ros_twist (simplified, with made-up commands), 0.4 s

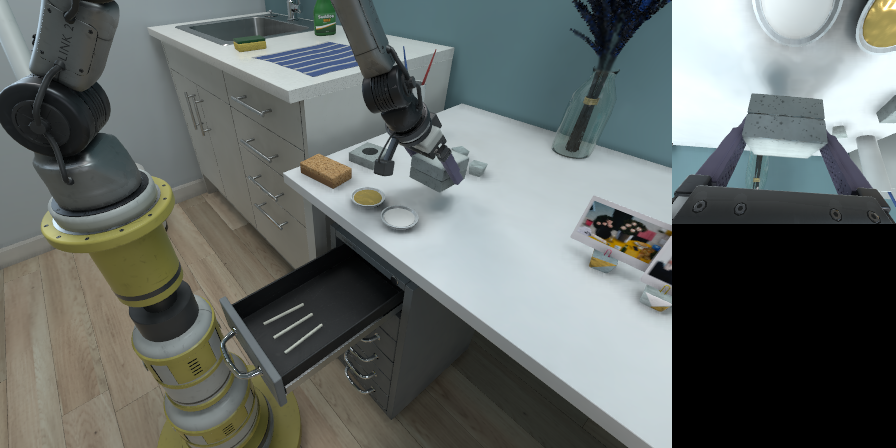R 525 -200 312, 64 0 -77, 0 100 0, 75. Camera 12 -546 653, 47 62 -62, 79 -62 -3

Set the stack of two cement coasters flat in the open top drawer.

twist: {linear: {x: -0.151, y: 0.031, z: -0.002}, angular: {x: 0.00, y: 0.00, z: 0.00}}
gripper: {position: 0.065}
